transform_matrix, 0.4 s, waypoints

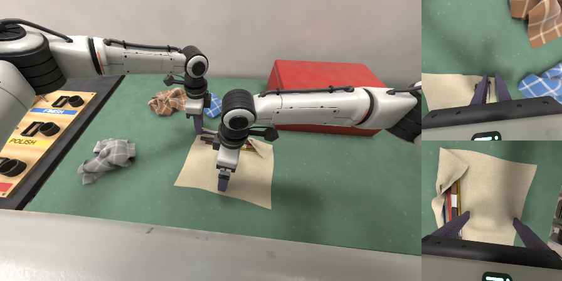R 358 -23 813, 0 0 -100, -99 15 0, 128. L 516 90 819, -1 0 -100, 100 -1 -1, 23. Base. Head 6 54. Camera 142 7 1268, 58 6 -81, 10 -99 0
right matrix: -0.153 -0.988 0.000 0.358 -0.988 0.153 0.001 -0.023 -0.001 0.000 -1.000 0.813; gripper: 0.128
left matrix: 0.014 1.000 -0.005 0.516 1.000 -0.014 0.003 0.090 0.003 -0.005 -1.000 0.819; gripper: 0.023
base: 0.000 0.000 0.000
head: 0.101 0.949

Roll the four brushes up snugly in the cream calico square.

right matrix: -0.152 -0.988 -0.001 0.358 -0.988 0.152 0.001 -0.023 -0.001 0.001 -1.000 0.813
left matrix: 0.014 1.000 -0.005 0.516 1.000 -0.014 0.002 0.090 0.002 -0.006 -1.000 0.819; gripper: 0.017
